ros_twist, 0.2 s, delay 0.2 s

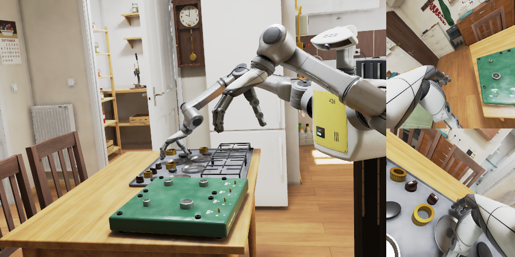R 603 -628 37, 1 -1 -100, 85 -53 2, 104, tips 8 -17 129, 25 119 131, 6 119 132, -11 120 128. L 595 316 351, 0 0 -100, -100 0 0, 104, tips 9 10 133, 25 -112 135, 7 -113 135, -11 -113 131. Base. Camera 960 1299 539, -23 -96 -18, -97 25 -8

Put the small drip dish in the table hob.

right_twist: {linear: {x: 0.001, y: -0.001, z: -0.027}, angular: {x: 0.00, y: 0.00, z: 0.00}}
right_gripper: {position: 0.104}
right_thumb: {thumb_x: 0.000, thumb_y: 0.000, thumb_z: 0.000}
right_index: {index_x: 0.000, index_y: 0.000, index_z: 0.000}
right_middle: {middle_x: 0.000, middle_y: 0.000, middle_z: 0.000}
right_ring: {ring_x: 0.000, ring_y: 0.000, ring_z: 0.000}
left_twist: {linear: {x: 0.000, y: 0.000, z: 0.000}, angular: {x: 0.00, y: 0.00, z: 0.00}}
left_gripper: {position: 0.104}
left_thumb: {thumb_x: 0.000, thumb_y: 0.000, thumb_z: 0.000}
left_index: {index_x: 0.000, index_y: 0.000, index_z: 0.000}
left_middle: {middle_x: 0.000, middle_y: 0.000, middle_z: 0.000}
left_ring: {ring_x: 0.000, ring_y: 0.000, ring_z: 0.000}
cmd_vel: {linear: {x: 0.000, y: 0.000}, angular: {z: 0.00}}
